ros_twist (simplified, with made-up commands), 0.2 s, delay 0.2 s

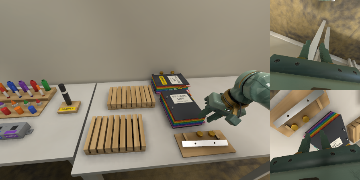R 421 -369 953, 29 16 -94, 44 85 28, 28. L 293 149 662, 19 -22 -96, 8 97 -21, 28. Base. Head -12 37. Camera 171 -19 1337, 78 -17 -60, -21 -98 0

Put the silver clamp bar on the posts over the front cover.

right_twist: {linear: {x: -0.023, y: -0.042, z: -0.041}, angular: {x: -0.37, y: -0.20, z: 0.56}}
right_gripper: {position: 0.028}
left_twist: {linear: {x: 0.000, y: 0.000, z: 0.000}, angular: {x: 0.00, y: 0.00, z: 0.00}}
left_gripper: {position: 0.029}
cmd_vel: {linear: {x: 0.000, y: 0.000}, angular: {z: 0.00}}
head: {pan: 0.00, tilt: 0.00}
